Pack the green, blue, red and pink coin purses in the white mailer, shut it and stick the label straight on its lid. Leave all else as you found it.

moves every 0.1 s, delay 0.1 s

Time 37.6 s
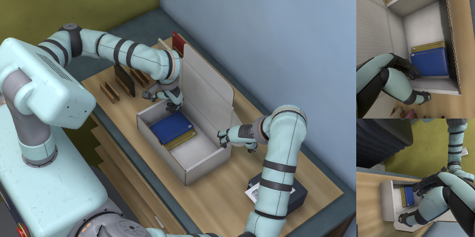C553 R537772433505596527404497527051t513508605i518572606m503571605e539771362 L488801492451582531416447509039t513486605i518435605m503435605e426760512

L479492522498486489500
L480494525498486489500
L482497530498486489500e460503501
L484499534498485489500e462505498
L486501537499485489500
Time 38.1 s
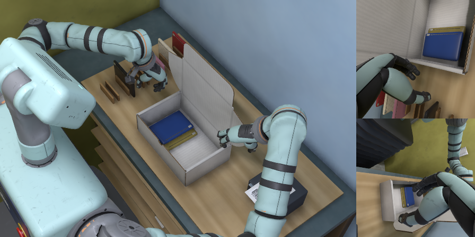C553 R537771433505596527404497527051t513508605i518572606m503571605e538770362 L477799508466593514407468483039t513486605i518435605m503435605e399759515

L487503539499486488500
L487502540498486488500
L491502540499486489500
L497502539499487490500
L508502537499490491500
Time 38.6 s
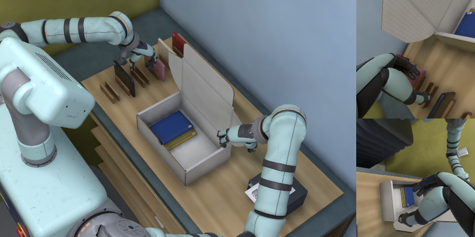C553 R537771433505596527404497527051t513508605i518572606m503571605e538770362 L472801528482598505409485461039t513486605i518435605m503435605e386760513

L521502536500492493500
L531502536500493495500
L536502536500494496500
L539501535500495495500
L539501535500495495500
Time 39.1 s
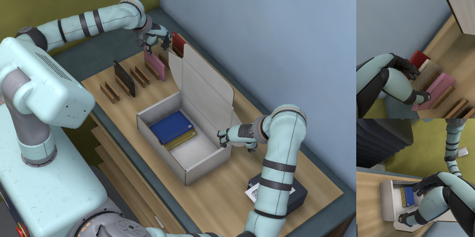C553 R537772433505596527404497527051t513508605i518572606m503571605e538770362 L486803549493600500415494448039t513486605i518435605m503435605e397764513

L537502533501495496500
L533504529501496496500
L526506521501497497500
L517507512501498498500
L509505504
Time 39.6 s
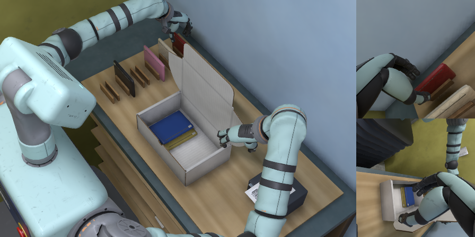C553 R537772433505596527404497527051t513508605i518572606m503571605e538770362 L503806566499600499419499442039t513486605i518435605m503435605e422764512

hold
L501498498
hold
hold
hold
L501503498t500496500i500502500m500503500
